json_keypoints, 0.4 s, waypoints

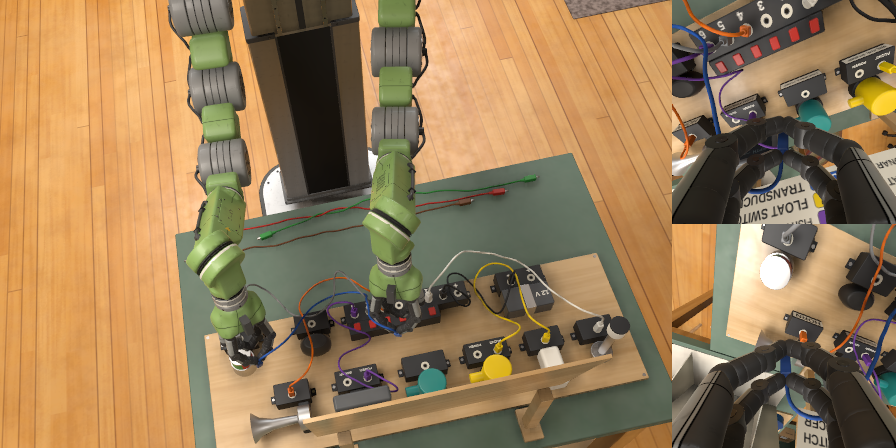R 711 -232 201, 30 3 -95, -37 93 -9, 0, tips 18 -2 146, 18 6 148, -18 9 147, -18 -6 147. L 712 48 200, 30 -3 -95, 38 92 9, 0, tips 18 4 145, 18 -5 145, -18 -8 146, -18 7 146. Base. Camera 1219 -70 1496, -49 3 -87, 19 98 -8
{"right": {"points": [674.9, -235.0, 315.3, 714.3, -240.9, 201.7, 707.0, -222.4, 199.9], "thumb": [18.4, -2.4, 145.9], "index": [18.4, 6.1, 147.6], "middle": [-18.4, 8.8, 147.1], "ring": [-18.4, -5.8, 146.9]}, "left": {"points": [676.2, 51.1, 314.7, 715.7, 57.1, 201.2, 708.1, 38.8, 199.3], "thumb": [18.4, 3.6, 144.9], "index": [18.4, -5.3, 145.2], "middle": [-18.4, -8.2, 146.4], "ring": [-18.4, 6.9, 146.2]}, "base": [0.0, 0.0, 0.000]}

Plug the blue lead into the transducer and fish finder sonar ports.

{"right": {"points": [660.4, -211.1, 304.4, 708.4, -209.2, 194.0, 703.3, -189.8, 193.9], "thumb": [18.4, 30.4, 120.6], "index": [18.4, -41.9, 105.0], "middle": [-18.4, -39.0, 107.5], "ring": [-18.4, 40.5, 106.6]}, "left": {"points": [661.1, 24.5, 303.0, 708.7, 21.9, 192.4, 703.3, 2.1, 192.4], "thumb": [18.4, -26.3, 123.0], "index": [18.4, 37.7, 109.2], "middle": [-18.4, 37.5, 108.5], "ring": [-18.4, -37.2, 109.1]}, "base": [0.0, 0.5, 0.000]}
